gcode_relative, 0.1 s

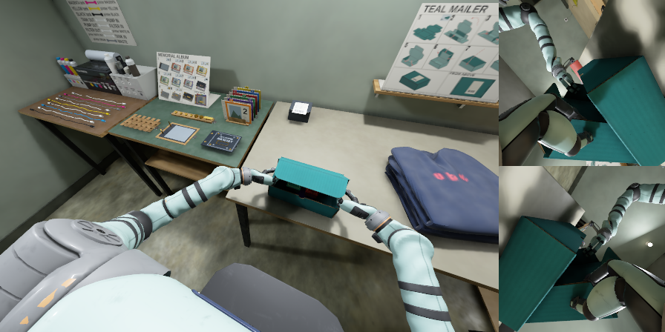R 507 -103 916, 93 32 -17, -30 95 10, 0, tips 13 33 103, 18 42 105, 4 45 102. L 503 118 911, 93 -32 -18, 30 95 -10, 0, tips 12 -33 102, 17 -42 105, 3 -44 103. Base. Head 25 45. Camera 112 35 1400, 57 30 -76, 42 -91 -4

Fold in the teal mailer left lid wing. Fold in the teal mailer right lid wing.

T1 G91 G1 X-0.4 Y0.5 Z-1.5 A-0.1 B0.2 C0.2 S0.0
T1 M100 (thumb) -2.5 -9.6 4.3
T1 M100 (index) 1.3 9.4 5.5
T1 M100 (middle) 0.0 2.8 1.4
